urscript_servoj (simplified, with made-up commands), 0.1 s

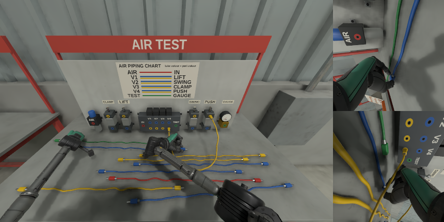R joints 43 -1 -59 66 -27 -100 31, 535 -85 868, -4 -77 -63, 100 -6 0, 8, tips 15 31 124, 16 64 125, 6 44 74, -10 41 66, -21 39 60. L joints 20 35 -6 76 -10 -51 -7, 560 560 868, 2 76 -65, -100 3 0, 8, tips 15 -31 125, 16 -64 125, 7 -43 74, -10 -41 66, -21 -39 60. Torso joints 317. Base. Head 0 30. Camera 116 0 1394, 84 0 -54, 0 -100 0
right: servoj([0.7514, -0.0252, -1.0232, 1.1545, -0.4669, -1.7455, 0.5487])
right: rq_move(234)
right: set_thumb([0.015, 0.031, 0.124])
right: set_index([0.016, 0.064, 0.125])
right: set_middle([0.006, 0.044, 0.074])
right: set_ring([-0.010, 0.041, 0.066])
right: set_little([-0.021, 0.039, 0.060])
left: servoj([0.3517, 0.6147, -0.0986, 1.3256, -0.1721, -0.8837, -0.1170])
left: rq_move(234)
left: set_thumb([0.015, -0.031, 0.125])
left: set_index([0.016, -0.064, 0.125])
left: set_middle([0.007, -0.043, 0.074])
left: set_ring([-0.010, -0.041, 0.066])
left: set_little([-0.021, -0.039, 0.060])
set_torso([0.317])
set_base([0.000, 0.000, 0.0000])
set_head([-0.0016, 0.5197])

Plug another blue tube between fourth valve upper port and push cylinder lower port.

right: servoj([0.7591, -0.0168, -1.0493, 1.1454, -0.4395, -1.7407, 0.5737])
right: rq_move(250)
right: set_thumb([0.015, 0.035, 0.124])
right: set_index([0.016, 0.059, 0.125])
right: set_ring([-0.010, 0.041, 0.065])
left: servoj([0.3502, 0.6094, -0.1013, 1.3074, -0.1835, -0.8641, -0.1076])
left: rq_move(250)
left: set_thumb([0.015, -0.036, 0.125])
left: set_index([0.016, -0.061, 0.125])
left: set_middle([0.006, -0.043, 0.073])
left: set_little([-0.021, -0.039, 0.059])
set_base([0.000, 0.000, 0.0001])
set_head([0.0013, 0.5180])
